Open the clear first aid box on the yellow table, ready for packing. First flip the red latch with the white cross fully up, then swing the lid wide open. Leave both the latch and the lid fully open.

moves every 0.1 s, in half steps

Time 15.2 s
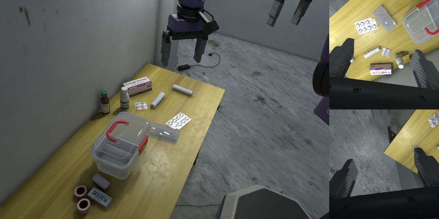C543 R604566436500600500406500465094e686499427 L520587396500600500407500464094e587487371

hold
L492510488502496504500
L475524471502490512500
L461548447507482520500
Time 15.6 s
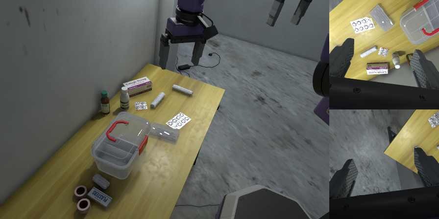C543 R604566436500600500406500465094e686499427 L518589393496600501408497461094e587487371

L450570431509476526500
L452586421513470530500
L460594421517468532500
L472596425519466531500
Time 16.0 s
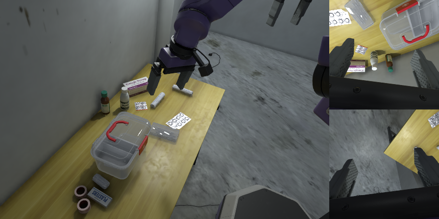C543 R604566436500600500406500465094e686499427 L510604380478597508418486445094e578488369

L484596430521468531500
L496592436521468527500
L508590444523468525500e368544346
L515584456525470523500e383564377
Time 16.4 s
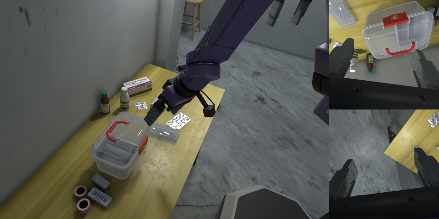C543 R604566436500600500407500465094e686499427 L509621368461591513433482428094e557491347

L519580467529472525500e396580413
L519576475533472525500e402590443
L519574479535472523500e409602466
L515574478535472523500e414612486
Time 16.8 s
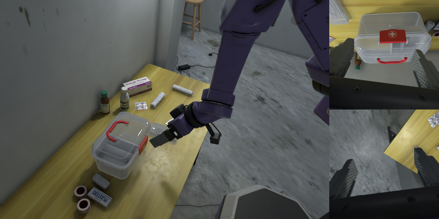C543 R604566436500600500406500465094e686499427 L512634364446581522449488415094e539506334

L509574476535474523500e420624494
L505570472531476521500e434624496
L501558474527482519500e452610493
R502500500 L499540480516486514500e472582495
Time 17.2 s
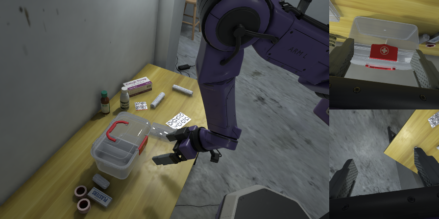C543 R603566436500600500407500465094e686499427 L512646359433569527461499408094e527526334

L500520488
hold
hold
hold
hold
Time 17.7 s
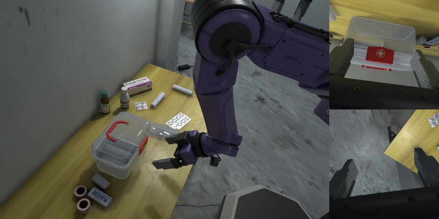C543 R604566436500600500407500465094e686499427 L512648358431567527464500407094e525532333

L480512509504500508481
L460522517506500516500
L449528521509500522500
L447524521509500522500
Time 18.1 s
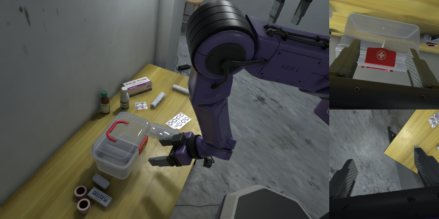C543 R604566436500600500406500465094e686499427 L508650360427563528464500407075e524538329

L453516519509500522500
L460510517508500518500
L470504511504500512500
L478502509502500506500
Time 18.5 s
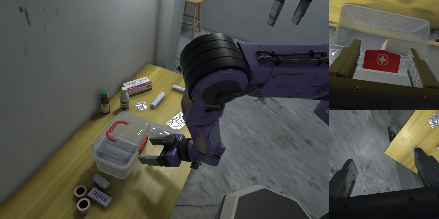C543 R604566436500600500406500465094e686499427 L499653364420551531464500407075e523547324

hold
hold
hold
L500500500500500500460
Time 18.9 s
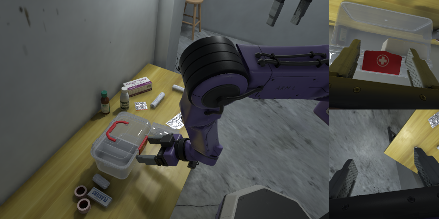C543 R604566436500600500406500465094e686499427 L498654364419550531464500407075e524547324

L500500500500500500460
L500500500500500500460
L500500500500500500490
L500500500500500500490
L500500500500500500490
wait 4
L504498498498500492500
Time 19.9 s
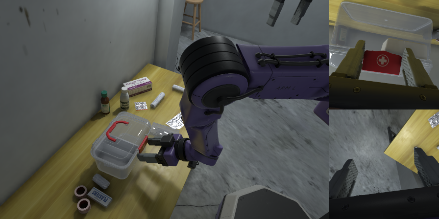C543 R604566436500600500406500465094e686499427 L498654364419550531464500407061e524547324

L506498498494500482500
L508498498487500468500
L510498498485500460500
L512496496483500454500
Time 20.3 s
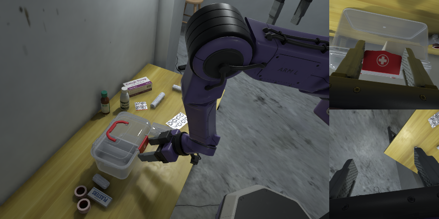C543 R604566436500600500406500465094e686499427 L499653364430566527464500407061e524538330

L512494496483500454500e521414537
L510494496483500454500
L508492496483500454500
L508492494483500454500
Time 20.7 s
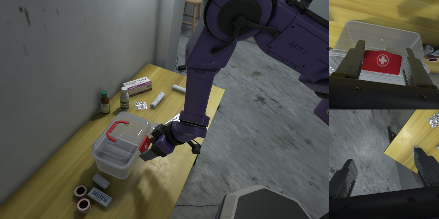C543 R604566436500600500406500465094e686499427 L501652363452586519464500407061e528524337

L508492496483500454500
L508492496483500454500
L508490498483500454500
L506490498483500454500
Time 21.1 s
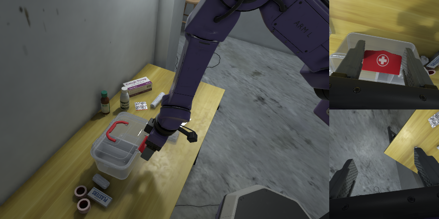C543 R604566436500600500406500465094e686499427 L503650362477597509464500407061e532516346

L506490500483500454500
L506488500483502456500
L506488500483502456500
L504488498483502454500
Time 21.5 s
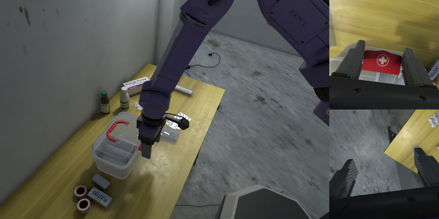C543 R604566436500600500407500465094e686499427 L504648362504600499464500407061e535516359

L502488498481500455500
L500488498483500454500
L500488498483500456500
L500490500483500456500
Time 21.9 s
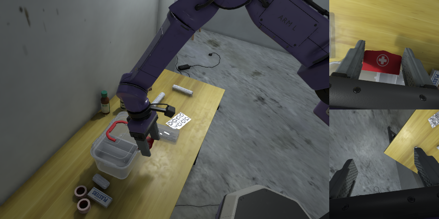C543 R604566436500600500406500465094e686499427 L504646362532594488464500407061e533523364

L500490500483500456500
L500490500483502454500
L500490498483502454500
L498490500483500454500
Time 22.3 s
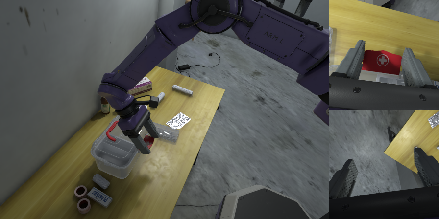C543 R604566436500600500406500465094e686499427 L504644362556580478463500407061e528535365

L496490500483500456500
L496492500485500462500
L496494498489500470514
L498498498494500482500
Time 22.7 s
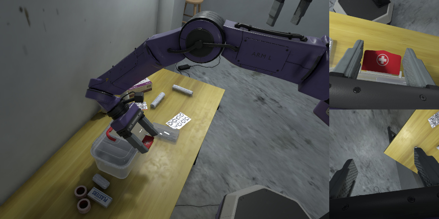C543 R604566436500600500406500465094e686499427 L503642362572563472463500407075e526551364

hold
L502500500
hold
hold
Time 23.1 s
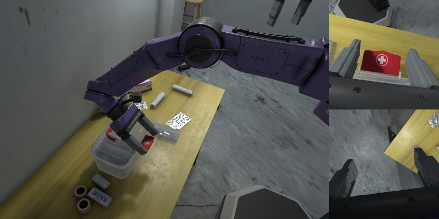C543 R604566436500600500406500465094e686499427 L503642362573562471463500407075e526554363

hold
L506502498502500508500
L510504496506500518500
L518506496513500530500
L520506493515500538500
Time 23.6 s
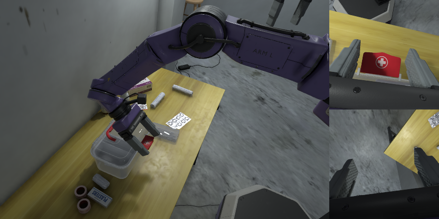C543 R604566436500600500406500465094e686499427 L505643362568569474464500407075e526546364

L520508493517500542500
L518510494517500544500
L514512494517500544500
L512514494515500544500
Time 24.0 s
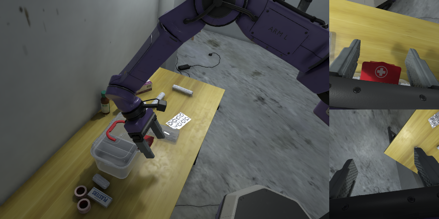C543 R604566436500600500406500465094e686499427 L508645361547586482464501407075e530529363

L510514496515500544500
L510514498517500546500
L508514498517500546500
L504514500517500544460
